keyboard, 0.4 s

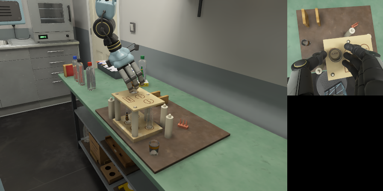R -45 329 900, 40 91 12, 40 -6 -91, 50, tips 0 -38 176, 30 35 178, 0 36 178, -30 35 178. Base. Camera 550, 1 40 92, 100 -2 0

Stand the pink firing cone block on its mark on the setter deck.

> a6 r24 s5 z11 thumb 0 -6 0 index 0 6 0 middle 0 5 0 ring 0 6 0
